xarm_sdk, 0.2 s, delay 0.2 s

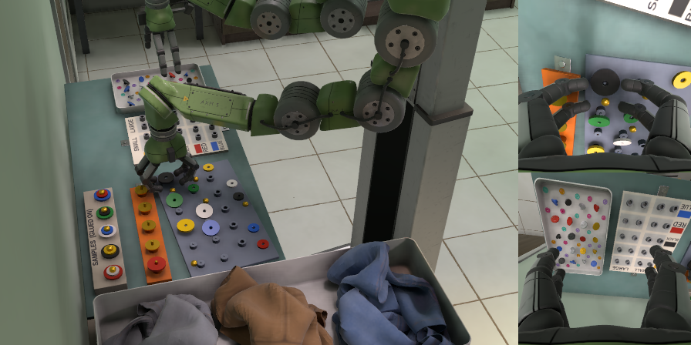R 395 -419 164, 0 0 -100, 0 100 0, 126, tips 18 -74 147, 18 74 147, -18 74 147, -18 -74 147. L 490 -96 14, 0 0 -100, -100 -5 0, 41, tips 18 28 131, 18 -29 130, -18 -28 131, -18 28 130. Base. Camera 803 1208 1174, -30 -70 -65, -92 38 0
right.set_servo_cartesian([394.7, -418.7, 163.8, 179.9, -0.1, 180.0])
right.set_gripper_position(850)
right.move_thumb(18.4, -73.9, 146.7)
right.move_index(18.4, 73.7, 146.7)
right.move_middle(-18.4, 73.7, 146.7)
right.move_ring(-18.4, -73.7, 146.7)
left.set_servo_cartesian([489.9, -95.6, 14.4, -179.9, -0.2, -87.1])
left.set_gripper_position(275)
left.move_thumb(18.4, 28.2, 130.6)
left.move_index(18.4, -28.6, 130.4)
left.move_middle(-18.4, -28.3, 130.7)
left.move_ring(-18.4, 28.0, 130.2)
base.move(0.0, 0.0, 0.0)

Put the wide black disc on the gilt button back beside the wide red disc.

right.set_servo_cartesian([394.8, -418.6, 163.8, 179.9, 0.0, 180.0])
right.move_ring(-18.4, -73.6, 146.7)
left.set_servo_cartesian([489.9, -95.6, 14.8, -179.8, -0.3, -87.1])
left.set_gripper_position(241)
left.move_thumb(18.4, 26.1, 130.4)
left.move_index(18.4, -24.9, 130.5)
left.move_middle(-18.4, -21.3, 130.7)
left.move_ring(-18.4, 22.0, 130.6)
base.move(0.1, 0.0, 0.0)
